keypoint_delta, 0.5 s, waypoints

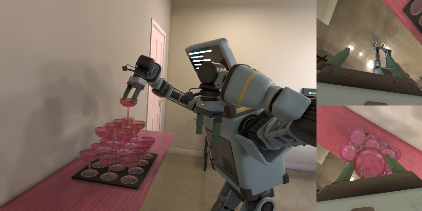R -144 132 1044, -37 90 -23, -53 -1 85, 89. L 173 193 683, 0 100 0, -22 0 98, 110. Base. Camera 465, 1 14 99, 100 -6 0

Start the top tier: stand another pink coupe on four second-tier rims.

R470500424494500506502500492 L500500500501499500501499500 B500500500
